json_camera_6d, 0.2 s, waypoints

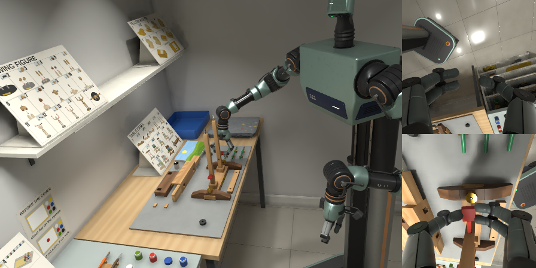R 116 111 1821, -1 95 32, 96 10 -27, 17, tips 0 -18 129, 12 16 130, -12 16 131. L 420 330 1075, 7 89 45, -62 39 -68, 32, tips 0 25 130, 12 -24 131, -12 -24 131. Base. Camera 992, -15 -89 -42
{"right": {"position": [0.116, 0.111, 1.821], "rotation": [0.291, -0.308, 0.906, 0.957, 0.102, -0.272], "gripper": 0.017, "thumb": [0.000, -0.018, 0.129], "index": [0.012, 0.016, 0.130], "middle": [-0.012, 0.016, 0.131]}, "left": {"position": [0.420, 0.330, 1.075], "rotation": [0.777, 0.229, -0.586, -0.625, 0.389, -0.677], "gripper": 0.032, "thumb": [0.000, 0.025, 0.130], "index": [0.012, -0.024, 0.131], "middle": [-0.012, -0.024, 0.131]}, "base": [0.000, 0.000, 0.000]}

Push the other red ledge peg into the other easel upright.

{"right": {"position": [0.117, 0.109, 1.825], "rotation": [0.290, -0.309, 0.906, 0.957, 0.102, -0.272], "gripper": 0.003, "thumb": [0.000, -0.012, 0.127], "index": [0.012, 0.011, 0.128], "middle": [-0.012, 0.010, 0.128]}, "left": {"position": [0.420, 0.330, 1.075], "rotation": [0.777, 0.231, -0.585, -0.625, 0.389, -0.677], "gripper": 0.032, "thumb": [0.000, 0.025, 0.130], "index": [0.012, -0.024, 0.131], "middle": [-0.012, -0.024, 0.131]}, "base": [0.000, 0.000, 0.000]}
